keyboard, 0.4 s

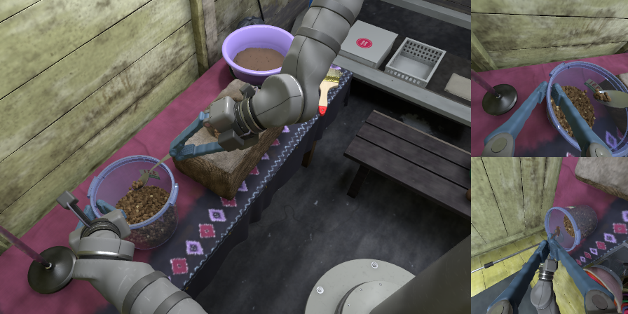R -125 561 417, -82 57 2, 57 82 -3, 0. L -320 691 353, -42 61 67, 85 0 53, 9. Camera 850, -2 81 58, 100 2 0

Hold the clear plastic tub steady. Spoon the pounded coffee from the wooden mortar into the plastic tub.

R> a25 r11 s4 e1 l12 x1 L> x9
